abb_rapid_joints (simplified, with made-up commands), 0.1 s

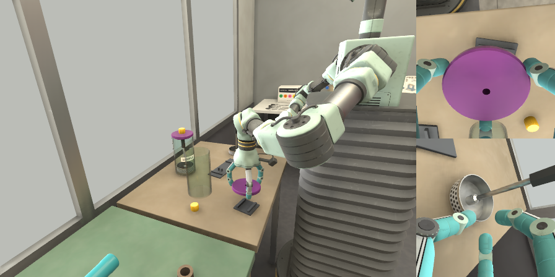R joints 45 48 -94 120 -1 -68 167, 490 -140 70, 82 29 -50, 52 -73 43, 28, tips 0 -22 146, 19 11 147, -19 11 147. L joints 45 65 -65 123 97 -103 22, 361 326 79, 1 0 -100, -42 91 0, 95, tips 0 57 146, 48 -27 147, -48 -27 147. Torso joints 440. Base. Camera 164 1010 520, 42 -84 -34, -90 -43 -5
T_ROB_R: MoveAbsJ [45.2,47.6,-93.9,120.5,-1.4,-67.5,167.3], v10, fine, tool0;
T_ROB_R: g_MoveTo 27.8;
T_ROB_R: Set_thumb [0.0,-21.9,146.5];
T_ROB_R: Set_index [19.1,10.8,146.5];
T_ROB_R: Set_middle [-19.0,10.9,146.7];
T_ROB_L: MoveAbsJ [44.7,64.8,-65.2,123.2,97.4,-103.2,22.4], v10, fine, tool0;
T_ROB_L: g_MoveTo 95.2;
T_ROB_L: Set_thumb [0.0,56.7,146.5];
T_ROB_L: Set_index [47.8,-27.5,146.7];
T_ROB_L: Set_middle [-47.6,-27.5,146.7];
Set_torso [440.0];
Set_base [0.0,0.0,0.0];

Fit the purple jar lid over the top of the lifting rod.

T_ROB_R: MoveAbsJ [45.2,47.6,-93.9,120.4,-1.4,-67.4,167.2], v10, fine, tool0;
T_ROB_R: g_MoveTo 28.0;
T_ROB_R: Set_thumb [0.0,-21.7,146.4];
T_ROB_R: Set_index [18.2,10.2,146.1];
T_ROB_R: Set_middle [-18.9,10.9,146.8];
T_ROB_L: MoveAbsJ [55.2,56.6,-68.9,124.1,107.0,-113.8,33.5], v500, fine, tool0;
T_ROB_L: g_MoveTo 80.2;
T_ROB_L: Set_thumb [0.0,43.5,145.6];
T_ROB_L: Set_index [30.0,-17.4,144.8];
T_ROB_L: Set_middle [-29.8,-17.5,144.7];
Set_base [0.1,0.0,0.0];
